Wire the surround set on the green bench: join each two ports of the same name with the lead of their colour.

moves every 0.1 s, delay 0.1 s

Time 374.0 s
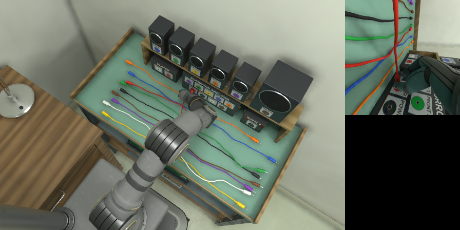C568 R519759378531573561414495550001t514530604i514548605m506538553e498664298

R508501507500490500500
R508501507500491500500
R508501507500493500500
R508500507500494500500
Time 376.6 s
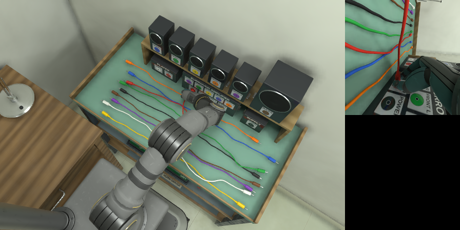C568 R521758379524573564408495540002t517530604i513553606m506538553e499667300

R495487493499511503500t498491500i500506499m500500502
R493481490498513506500t497492500i500505499m500499506
R490477489497515512500t497494500i500503500m500500505
R488476489496515516500m500500505
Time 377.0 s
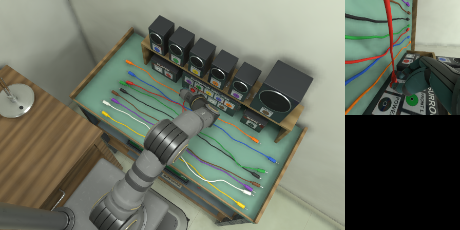C568 R520756378530574561413494549009t516525604i513556605m506538554e497662297

R484479491496515519500t498499500m499500504
R480483494495514520500m500499503
R475489499495514521500m500500503
R472493502495514521500
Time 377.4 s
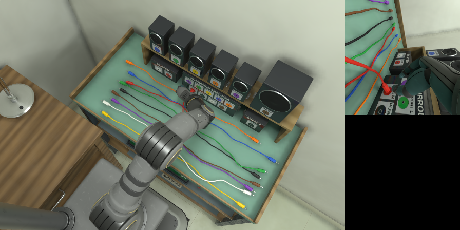C568 R516749374526581553425483563013t513521604i513558606m505537560e493655293

R470496504495514522500m500500501
R469498505495514522500
R469498506495514521500
R468499506495514521500
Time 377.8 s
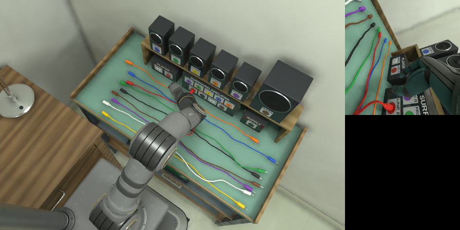C568 R505747375512589544444469577013t513521604i513558606m506537562e490653292

R468499506495514521500
R468500506495514521500
R468500506495515521500
R468501505495515521500
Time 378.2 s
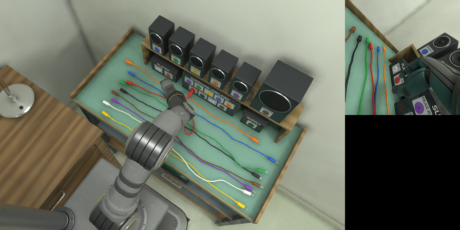C568 R494747376498592539464463586013t513521604i513558606m506537562e488652292

R468502505495515521500
R469502505495514521500
R468503506496514521500
R469504505495514521500
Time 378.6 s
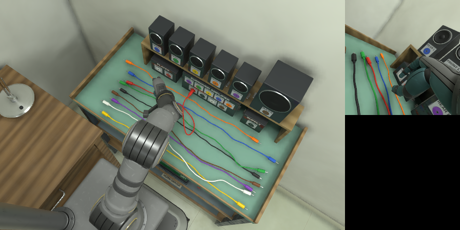C568 R483748378482592535488462592013t513521604i513558606m506537562e486652293

R468504505495515521500
R469505505495515521500
R468505505495515521500
R469506505495514521500
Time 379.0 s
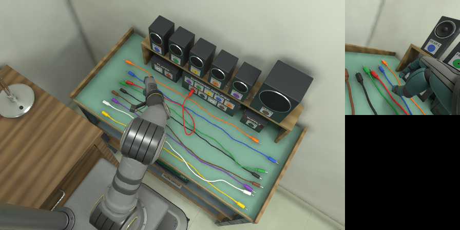C568 R473749380467588535511467594013t513521604i513558606m506537562e484653295

R469506505495514521500
R469507505495514521500
R470508504495515520500
R471510504495515520500
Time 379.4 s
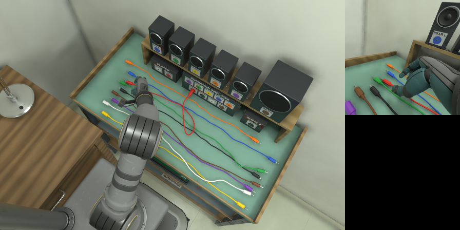C568 R463750382454581536530476592013t513521604i513558606m506537562e482654299

R475513503495515520500
R480518502495514520500
R488522501496513519500
R495524500496511516500
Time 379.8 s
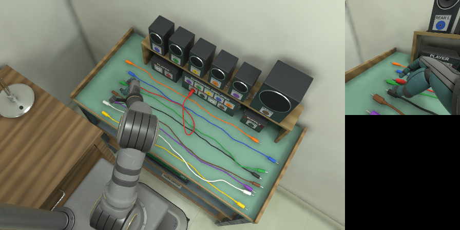C568 R453754383442571541550492586013t513521604i513558606m506536562e481658303

R499523500498508511500
R501520499
R501513499
hold
